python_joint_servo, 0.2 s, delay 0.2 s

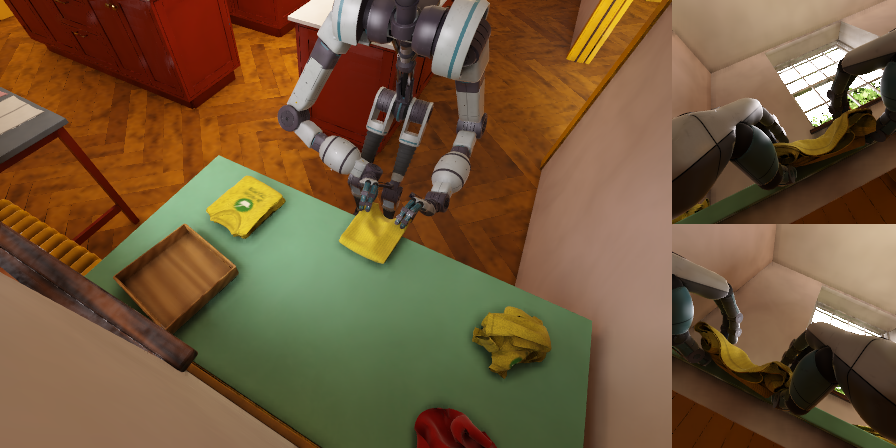R joints 45 26 -89 105 -93 -77 107, 515 113 13, 94 23 -24, 23 5 97, 39, tips 22 27 153, 30 86 155, 6 87 154. L joints -8 14 5 112 -8 34 25, 518 256 17, 94 -24 -24, -23 6 -97, 38, tips 22 -28 154, 30 -87 154, 6 -86 154. Torso joints 485. Base. Camera 1232 350 974, -51 -26 -82, -48 88 2
right.servo_j([0.785, 0.459, -1.551, 1.838, -1.628, -1.341, 1.869])
right.gripper.move(0.039)
right.move_thumb(0.022, 0.027, 0.153)
right.move_index(0.030, 0.086, 0.155)
right.move_middle(0.006, 0.087, 0.154)
left.servo_j([-0.140, 0.248, 0.090, 1.951, -0.145, 0.592, 0.436])
left.gripper.move(0.038)
left.move_thumb(0.022, -0.028, 0.154)
left.move_index(0.030, -0.087, 0.154)
left.move_middle(0.006, -0.086, 0.154)
torso.move(0.485)
base.move(0.000, 0.000, 0.000)

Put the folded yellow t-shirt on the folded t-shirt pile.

right.servo_j([0.783, 0.460, -1.552, 1.836, -1.630, -1.343, 1.871])
right.gripper.move(0.027)
right.move_thumb(0.022, 0.033, 0.153)
right.move_index(0.030, 0.079, 0.155)
right.move_middle(0.006, 0.079, 0.154)
left.servo_j([-0.145, 0.247, 0.090, 1.951, -0.145, 0.598, 0.435])
left.gripper.move(0.025)
left.move_thumb(0.021, -0.036, 0.154)
left.move_index(0.030, -0.081, 0.154)
left.move_middle(0.006, -0.079, 0.154)
